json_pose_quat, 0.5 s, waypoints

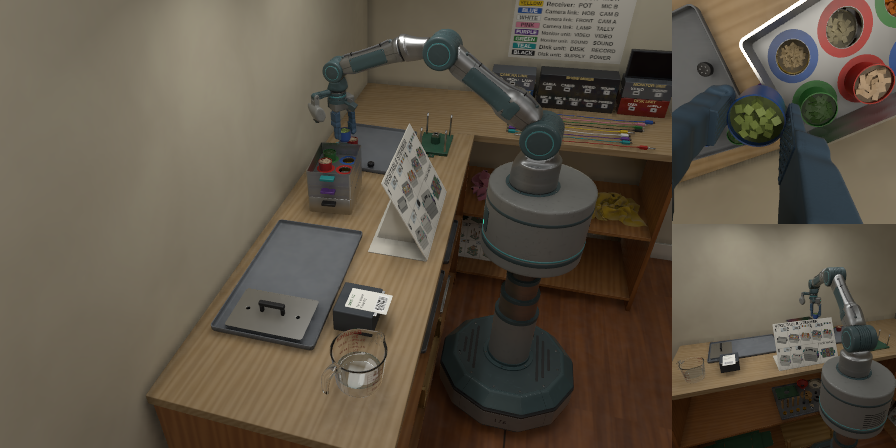R 723 -80 202, -1 -1 -100, 65 76 -1, 47. Base. Camera 160 1692 1116, 26 -78 -58, -96 -29 -3
{"arm": {"position": [0.723, -0.080, 0.202], "rotation": [0.003, -0.344, -0.939, 0.005], "gripper": 0.047}, "base": [0.000, 0.000, 0.000]}

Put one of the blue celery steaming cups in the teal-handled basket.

{"arm": {"position": [0.754, 0.115, 0.202], "rotation": [0.004, -0.343, -0.939, 0.002], "gripper": 0.041}}
